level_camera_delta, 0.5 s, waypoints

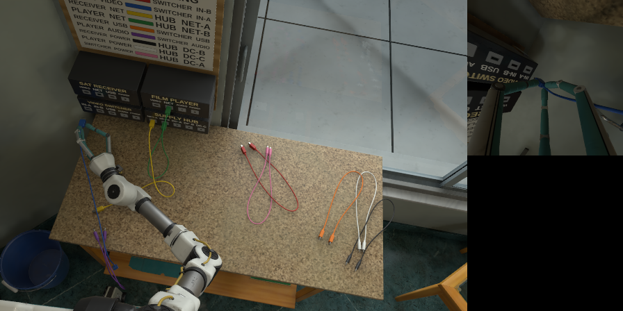R -430 1240 689, -57 6 82, -82 2 -57, 12, tips 0 -22 199, 7 2 200, -7 3 200. Base. Camera 1419, 8 89 44, 100 -8 0

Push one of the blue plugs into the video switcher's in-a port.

R502501512500500500499i487499496m514498495 B500500500
